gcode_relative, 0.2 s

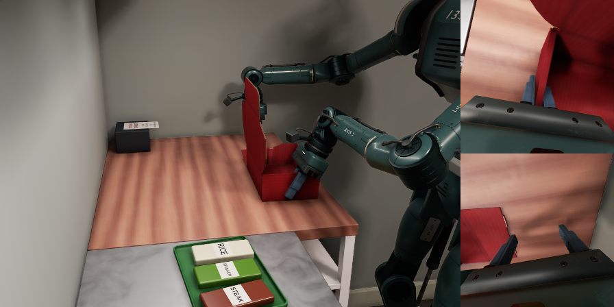R 507 -417 27, -7 -2 -100, 22 -98 0, 84. L 460 26 22, 49 5 -87, 10 -100 0, 9. Base. Camera 655 1067 508, -4 -94 -34, -100 4 0

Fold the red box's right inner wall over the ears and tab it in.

T1 G91 G1 X0.3 Y-0.6 Z-14.0 A0.2 B0.0 C-0.2 S84.4
T2 G91 G1 X0.0 Y0.0 Z0.0 A0.0 B0.0 C0.0 S8.9
